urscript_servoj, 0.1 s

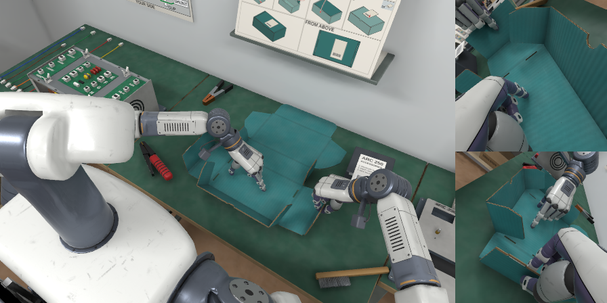R joints 45 54 -52 95 103 -69 -62, 499 -213 76, 0 10 -100, 4 99 10, 0, tips 15 39 124, 17 51 125, 7 44 71, -9 40 63, -21 39 57. L joints 57 31 -75 88 86 -57 -43, 510 27 13, 1 -1 -100, -1 100 -1, 73, tips 15 14 122, 15 -103 124, 6 -43 75, -10 -40 66, -22 -39 60. Torso joints 697. Base. Camera -25 -306 913, 51 39 -77, 55 -83 -5
servoj([0.7912, 0.9398, -0.9001, 1.6555, 1.7891, -1.2086, -1.0836]) # right
rq_move(255) # right
set_thumb([0.015, 0.039, 0.124]) # right
set_index([0.017, 0.051, 0.125]) # right
set_middle([0.007, 0.044, 0.071]) # right
set_ring([-0.009, 0.040, 0.063]) # right
set_little([-0.021, 0.039, 0.057]) # right
servoj([0.9865, 0.5387, -1.3003, 1.5398, 1.5093, -0.9867, -0.7586]) # left
rq_move(62) # left
set_thumb([0.015, 0.014, 0.122]) # left
set_index([0.015, -0.103, 0.124]) # left
set_middle([0.006, -0.043, 0.075]) # left
set_ring([-0.010, -0.040, 0.066]) # left
set_little([-0.022, -0.039, 0.060]) # left
set_torso([0.697])
set_base([0.000, 0.000, 0.0000])

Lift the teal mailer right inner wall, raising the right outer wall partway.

servoj([0.9273, 0.9056, -0.9838, 1.7162, 1.6875, -1.2724, -0.9011]) # right
set_thumb([0.017, 0.059, 0.116]) # right
set_index([0.021, 0.031, 0.115]) # right
set_middle([0.007, 0.044, 0.069]) # right
set_ring([-0.009, 0.040, 0.061]) # right
set_little([-0.020, 0.040, 0.055]) # right
servoj([0.9774, 0.5302, -1.3083, 1.5162, 1.5086, -0.9864, -0.7753]) # left
rq_move(102) # left
set_thumb([0.012, 0.008, 0.123]) # left
set_index([0.016, -0.091, 0.127]) # left
set_middle([0.006, -0.043, 0.074]) # left
set_little([-0.021, -0.039, 0.060]) # left
set_torso([0.695])
